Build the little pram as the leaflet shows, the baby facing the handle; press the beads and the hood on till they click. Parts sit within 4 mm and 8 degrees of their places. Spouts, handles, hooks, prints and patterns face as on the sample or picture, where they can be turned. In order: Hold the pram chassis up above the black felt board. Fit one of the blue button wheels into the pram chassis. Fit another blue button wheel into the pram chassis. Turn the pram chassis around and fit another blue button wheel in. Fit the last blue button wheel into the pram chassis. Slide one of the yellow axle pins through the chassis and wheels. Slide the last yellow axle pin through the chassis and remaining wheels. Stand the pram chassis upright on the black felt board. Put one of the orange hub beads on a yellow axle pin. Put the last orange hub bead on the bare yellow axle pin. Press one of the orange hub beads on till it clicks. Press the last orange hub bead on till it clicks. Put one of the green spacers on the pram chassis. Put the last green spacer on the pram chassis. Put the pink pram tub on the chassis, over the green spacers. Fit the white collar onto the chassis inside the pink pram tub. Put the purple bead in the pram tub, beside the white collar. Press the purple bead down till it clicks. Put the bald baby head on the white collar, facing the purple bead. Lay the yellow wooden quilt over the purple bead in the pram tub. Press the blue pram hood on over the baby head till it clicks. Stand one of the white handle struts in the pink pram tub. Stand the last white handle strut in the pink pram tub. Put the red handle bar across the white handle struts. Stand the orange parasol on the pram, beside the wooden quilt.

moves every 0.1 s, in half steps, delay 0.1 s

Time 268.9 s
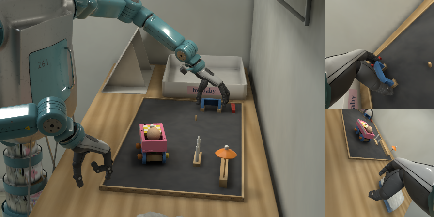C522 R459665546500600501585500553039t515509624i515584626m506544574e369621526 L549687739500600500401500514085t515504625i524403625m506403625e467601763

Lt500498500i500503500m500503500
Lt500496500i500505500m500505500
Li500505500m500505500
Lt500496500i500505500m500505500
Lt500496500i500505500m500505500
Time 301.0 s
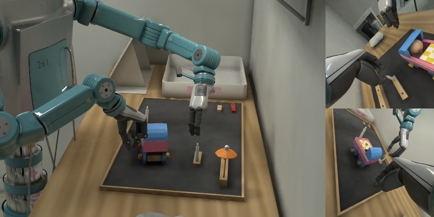C522 R480666597500600500585500553000t515537625i516557626m506544574e405634541 L528669626501600500513500599020t515471624i524436625m507436625e493615707

L502512500498500500500
L500504500
hold
hold
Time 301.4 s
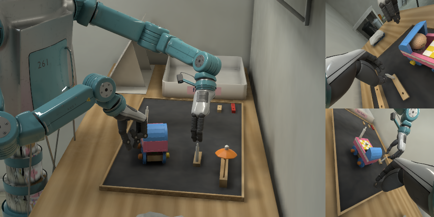C522 R480666597500600500585500553000t515537625i516557626m506544574e405634541 L529671625501600499513501599020t515471624i524436625m507436625e493616707

hold
L500514500
L498530502
L498542500e496510492
L500544500502500500500
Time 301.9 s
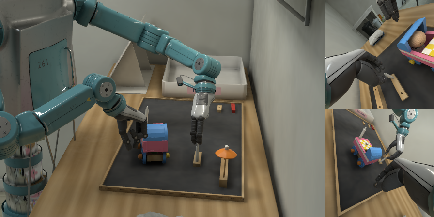C522 R480666597500600500585500553000t515537625i516557626m506544574e405634541 L528675626501600499513501599020t515471624i524436625m507436625e492618706

L500538500
L500528500
hold
L500502500
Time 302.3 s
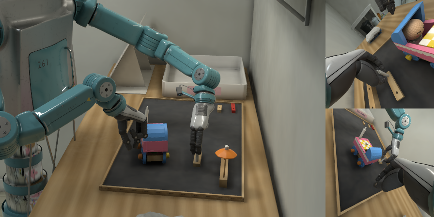C522 R480666597500600500585500553000t515537625i516557626m506544574e405634541 L528683626500600500513500599020t515471624i524436625m507436625e491620703

hold
Lt500495500i500504500m500505500
hold
Lt500495500i500504500
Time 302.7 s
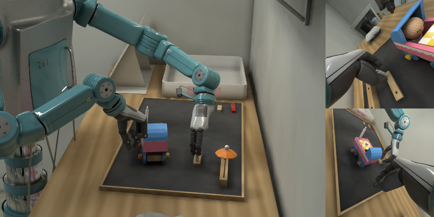C522 R480666597500600500585500553000t515537625i516557626m506544574e405634541 L528683626501600500513500599014t515468624i524439625m507439625e491620704

Lt500496500i500504500m499505500
Lt500496500i500504500m500505500
Lt500496500i500504500m500505500
Lt500495500i500505500m500505500
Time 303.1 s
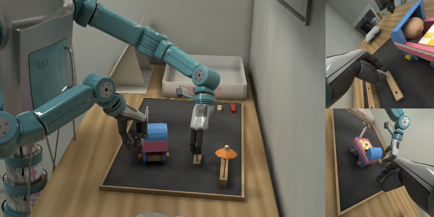C522 R480666597500600500585500553000t515537625i516557626m506544574e405634541 L528683626501600500513500599005t515463625i524443625m507445625e491620704

Lt500501500i500503500m499500500
Lt500496498i499501499m500501499
Lt501493497i499502498m500502498
Lt501495498i499500499m500501499
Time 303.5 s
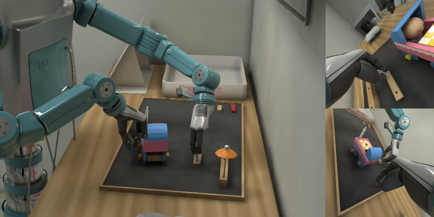C522 R480666597500600500585500553000t515537625i516557626m506544574e405634541 L528683626501600500513500599002t515462624i524444625m506446625e491620704

Li499502499
Li499503499m500501500
hold
hold
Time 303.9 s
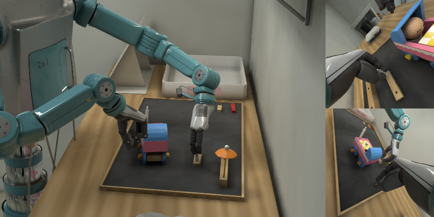C522 R480666597500600500585500553000t515537625i516557626m506544574e405634541 L528683626501600500513500599002t515462624i524443625m506446625e491620704

R504496510500506502500 L500488500
R510490522500512504500 L498472502
R517484536500522506500 L492450510
R521482548500530508500 L480436520t500496499
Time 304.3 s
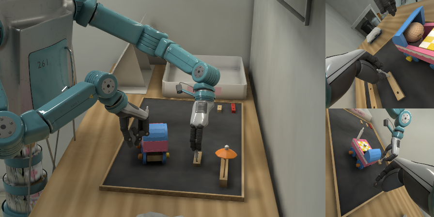C522 R481664600498600500588502547000t515537625i516557626m506544574e407634542 L528678626501600500513500599002t515462624i524443625m506446625e492618705

R525478556498534508500 L459438539500502502500i499504499
R525476556498536510500 L439446555t500495499m500502499
R525476556498536510500 L431452565
R525476558498536510500 L429454565e482472592
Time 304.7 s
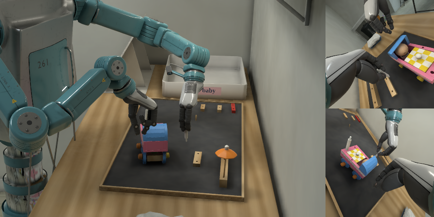C522 R487659613490599501598510520000t515537625i516557626m506544574e422636558 L516664637501600500514500599002t515462624i524444625m506447625e491613724

R525476558496536510500e565470559 L427456565500502504500e478468586
R525480556496536510500e567452547 L429458563
R525490552496532508500e557454545 L439476555
R521504546496528506500e543464545 L453498543500502504500
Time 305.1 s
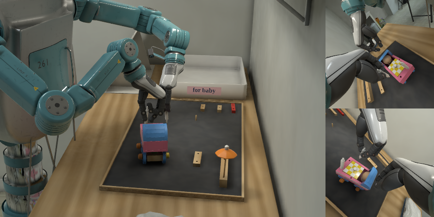C522 R492655625483598502598517493000t515537625i516557626m506544574e436628569 L502656650500600500515500599002t515462624i524444625m507447625e485607741

R514516528498518504500e522476524 L474512524
R506524510e506494506 L492518508
R500522500e498504498 L498514500
R498516498500500500500
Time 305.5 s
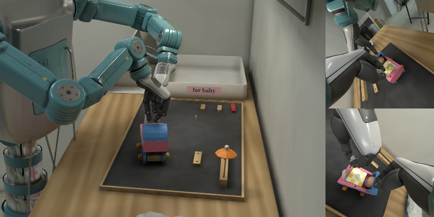C522 R494659629481598503597519485000t515537625i516557626m506544574e438625573 L498659653498600500515500599001t515462624i524444625m507447625e483607745

L500500500
hold
R500504500
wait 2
L502502498500500502500
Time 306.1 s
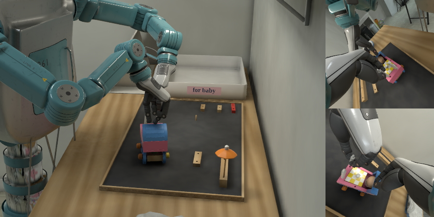C522 R494660629481598502597519485000t515537625i516556625m506544574e438625572 L498659653498600500515500599001t515462624i524444625m507447625e483607744

L502504498500500504500
L502510498500500506500
L502512498
Ri499501500 L502512500500500502500
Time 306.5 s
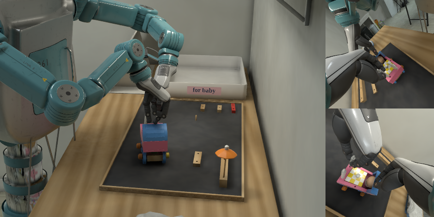C522 R494660629481598502597519485000t515537625i516556625m506544574e438625572 L498660653495600500516501599001t515462624i524444625m507447625e484608743

L500508500
L500506500
Ri499501500 L500504500
hold
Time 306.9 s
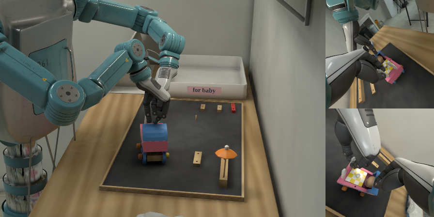C522 R494660629482598502597519485000t515537625i516556625m506544574e438625572 L498662653495600500515501599001t515462624i524444625m507447624e484608743

hold
Lt500497499i500502499m500501500
Lt501500500i500501500m500501500
Lt500501500i500499500m500499500
Ri499501501 Lt500502500i500498500m500498500
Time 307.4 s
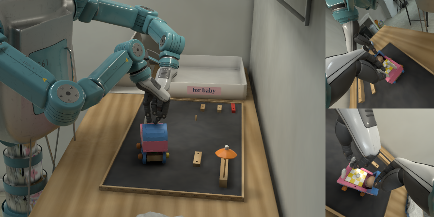C522 R494660629481598502597519485000t515537625i516556625m506544574e438625572 L498662653495600500516501599003t515463624i524443625m506447625e484609743

Lt500502500i500497500m500497500
Ri499502501 Lt500503500i500497500m500496500
Lt500505500i500495500m500492500
Li500497500
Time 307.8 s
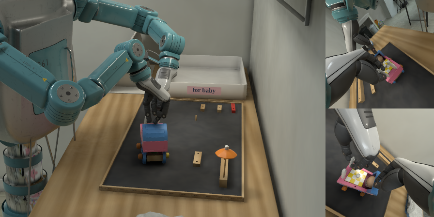C522 R494660629482598502597519485000t515537625i516556626m506544574e438625572 L498662653495600500515501599011t515466624i524439625m506442624e484609743

Ri499502500
Lm500498501
Ri499503500 L500496500
L500486500
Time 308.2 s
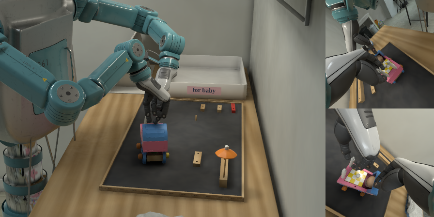C522 R494660629481598502597519485000t515537625i516556626m506544574e438625572 L498662653495600500516501599016t515468624i524438625m507437625e484609743

L500474500
L500460500
L502456504
L508460510
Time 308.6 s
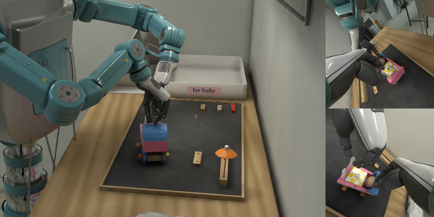C522 R494660629481598502597519485000t515537625i516557625m506544574e438625572 L498654653495600500515501599016t515469624i524438625m507437625e484606744

L510472514
L510488514
L508498512
hold
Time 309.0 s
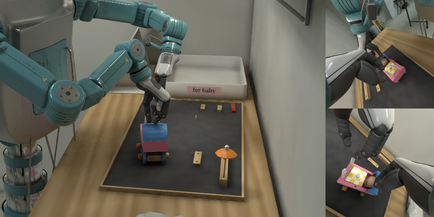C522 R494660629481598502597519485000t515537625i516557625m506544574e438625572 L500650656495600500515501599016t515469624i524438625m507437625e483604746

Ri499501501 L502500500
hold
hold
hold
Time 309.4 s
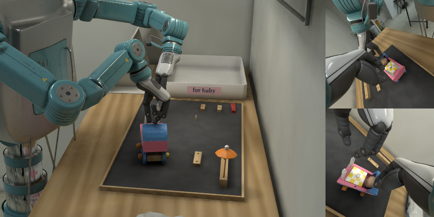C522 R494660629482598502597519485000t515537625i516556626m506544574e438625572 L501650656495600500515501599016t515469624i524438625m507437625e483604746

L500506500
L500510500
L502512500
Ri499503500 L502510500
L500508500
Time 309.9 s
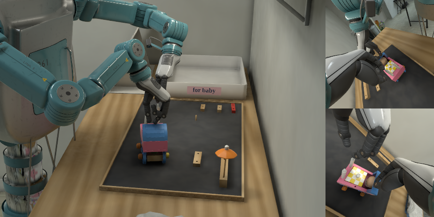C522 R494660629482598502597519485000t515537625i516556626m506544574e438625572 L501652656495600500516501599016t515469624i524438625m507437625e483605745

L500508500
L500510500
L502510500
Ri500501500 L502514500i500498501
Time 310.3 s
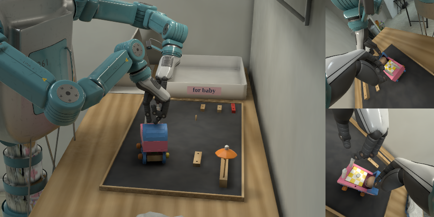C522 R494660629482598502597519485000t515537625i516557626m506544574e438625572 L501653656495600499516501599016t515469624i524439625m507437625e483605745

R500506500 L500516500
R498508500 L500518502i500497501
Ri500501500 L500520502i500496501
L500520502
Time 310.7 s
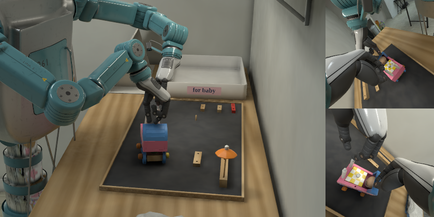C522 R494660629482598503597518485000t515537625i516557625m506544574e438625572 L501655655495600499515502599016t515469624i523439625m507437625e483606745

L500516502i501496501
L498516504i501495502
Ri499501501 Li501494502
L500512506i501493502
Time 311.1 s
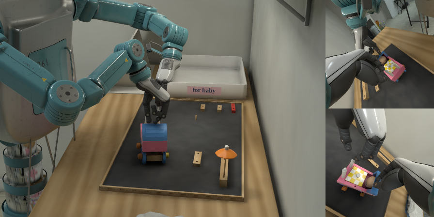C522 R494660629482598502597518485000t515537625i516556625m506544574e438625573 L501655655495600499515502599015t515469624i523440624m507437625e483606745

L500506508
R500508500 L500498508i501493502
L500488506
R498504500 L500482502i501497501
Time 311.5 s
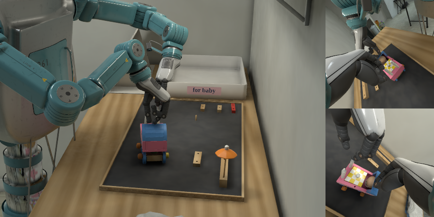C522 R494660629482598502597518485000t515537625i516555625m506544574e438626572 L501654657495600500515501599019t515469624i524433626m507437625e483605746

R498502500 L502482500i500503499
Ri499503501 Li499504499
Li499504499
Ri499503501 L500500500
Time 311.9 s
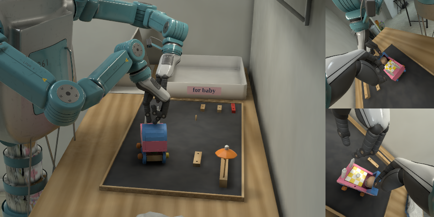C522 R494660629481598502597519485000t515537625i516556626m506544574e438625572 L501652657495600500515501599017t515469624i524436626m507437625e483605746

hold
R500500500 L500498500
R500484500 L500486500
R500464500e512476494 L500474500
R500450500i500499500e520458490 L500480500
R500448500i500498499e522452488
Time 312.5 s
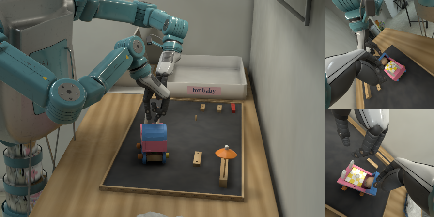C522 R494656629481598502597519485000t515537625i516558626m506544574e440623572 L501649657495600500515501599017t515469624i524437625m507437625e483604746

R500468500e514468492 L500500500
hold
hold
hold
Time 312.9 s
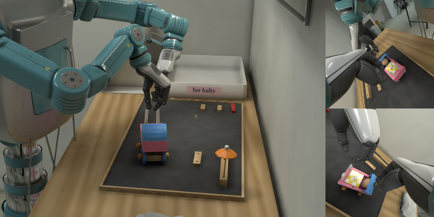C522 R494649629481598502597519485000t515537625i516556625m506544574e443616570 L501648657495600500515501599017t515469624i524437625m507437625e483603746

R496504492500496498500 L510504510500494500500t500504500i500496500m500496500
R492510482502488496500 L520510524502486500500
R485516468504480494500 L533516541502476500500t500504500
R479522456504472492500 L545522555502468500500m500499500
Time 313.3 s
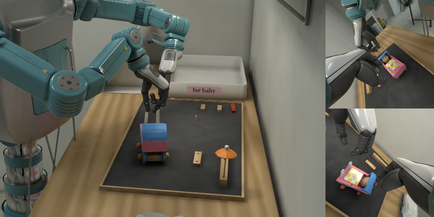C522 R492651625484599502598516494000t515537625i516556625m506544574e439619565 L505650661495600500506500600024t515472624i524433625m507433625e481602750

R477526450504468492500 L551526565502464498500
R475528448502468492500 L553526567502464498500
R477526448502468492500 L553524565502464498500
R477528448502466492500 L555526565502464498500
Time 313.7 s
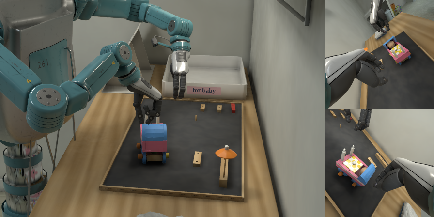C522 R488656615489599501598511514000t515537625i516556625m506544574e431622553 L515654674495600500482499598025t515473624i524433625m507433625e476601756

R477528448502466492500 L553526565502464498500
R477528448502466490500 L553524565502464500500
R475526450502468492500 L553524565502464500500e486486514
R477526452500470492500 L553526565502462498500
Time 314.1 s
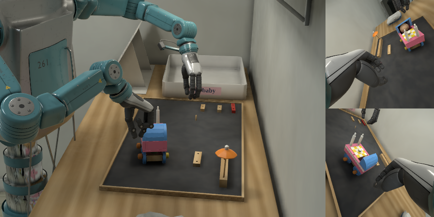C522 R483662604496600500592504539000t515537625i516556625m506544574e418623540 L527660688496600500456498590025t515473624i524433625m507433625e471599760

R483520462500476494500 L555526567502462496500
R490512476500484496500 L553526567502464498500
R496506488 L553526565500464498500
L553524565500464498500
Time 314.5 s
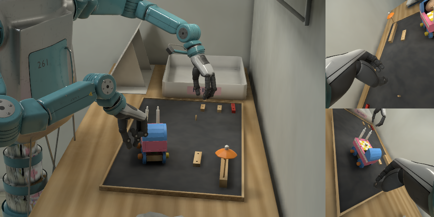C522 R480665597500600500585500553000t515537625i516556625m506544574e408621533 L540666704497600499431498572025t515473624i524433625m507433625e469598762

L553526565502464498500
L553524565502464498500
L553526565502464498500
L553526565502462498500
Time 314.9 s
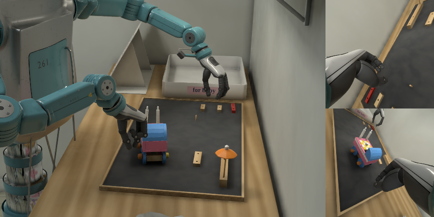C522 R480665597500600500585500553000t515537625i516556625m506544574e408621533 L550671716498600500416498554025t515473624i524433625m507433625e470599761

L553524565502462498500
L555524565500464498500
L555526565500464498500
L553528563502464498500
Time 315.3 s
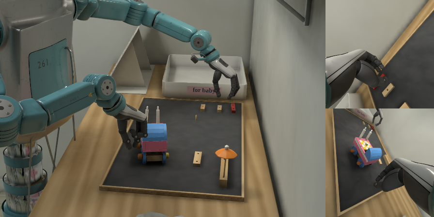C522 R480665597500600500585500553000t515537625i516556625m506544574e408621533 L563677732499600499403499525025t515473624i524433625m507433625e475605756

L545534553502470498500e529522461
L535542539502476498500
L520536522
L506528508
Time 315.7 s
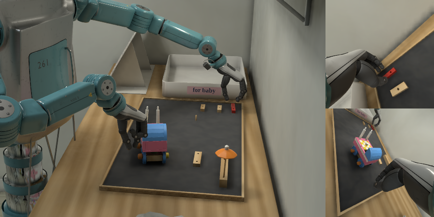C522 R480666597500600500585500553000t515537625i516556625m506544574e408622533 L570685741499600500400499508025t515473624i524433625m507433625e480610747

L500514502500500500500
hold
hold
hold
L500500500
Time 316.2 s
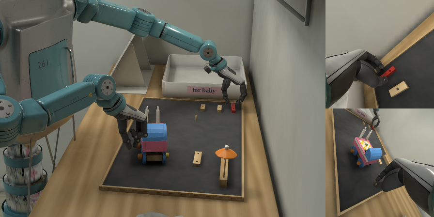C522 R480665597500600500585500553000t515537625i516556625m506544574e408622533 L570687741499600500400499508025t515473624i524433625m507433625e480611746

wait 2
L502512500
L504524498500500498500
L504528498
L500522500
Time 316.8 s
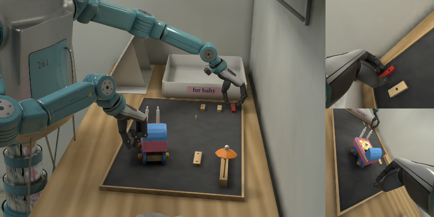C522 R480665597500600500585500553000t515537625i516556625m506544574e408622533 L571690741500600500400500508025t515473624i524433625m507433625e481614743

L498512500
L500504500
hold
Lt500498500i500503500m500503500
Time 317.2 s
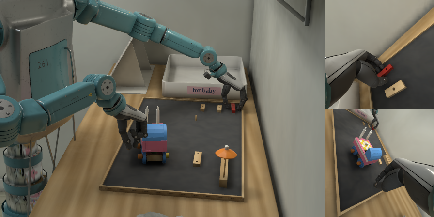C522 R480665597500600500585500553000t515537625i516556625m506544574e408622533 L571692741500600500400500508025t515473624i524433625m507433625e481615742

Lt500495500i500505500m500505500
Li500505500m500505500
Lt500496500i500506500m500505500
Lt500496500i500506500m500505500
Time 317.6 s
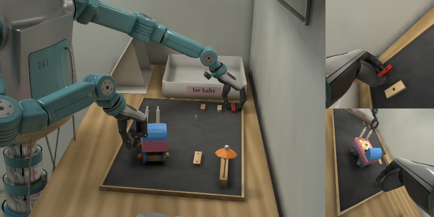C522 R480665597500600500585500553000t515537625i516556625m506544574e408622533 L571692741500600500400500508017t515470624i524438626m507438625e481615742

Lt500496500i500506500m500505500
Lt500495500i500506500m500506500
Lt500496499i500502499m500502499
Lt501489496i499505497m499504497
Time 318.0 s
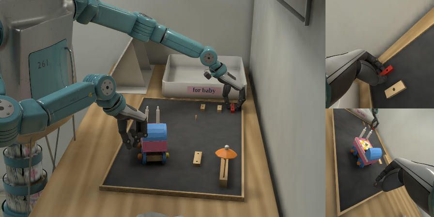C522 R480665597500600500585500553000t515537625i516556625m506544574e408622533 L571692741500600500400500508011t515469625i524443626m507443626e481615742

Lt502481493i498508496m499507495
Lt502480493i498509497m499509496
hold
Li498510496
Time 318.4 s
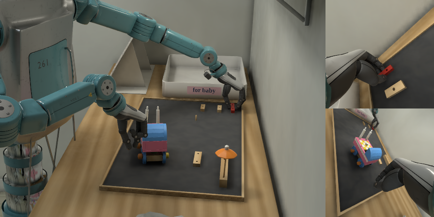C522 R480665597500600500585500553000t515537625i516556625m506544574e408622533 L571692741500600500400500508009t515467624i524443625m506443625e481615742

hold
hold
R504496512500504502500 L500488500
R512490526500510504500e530498517 L500472498
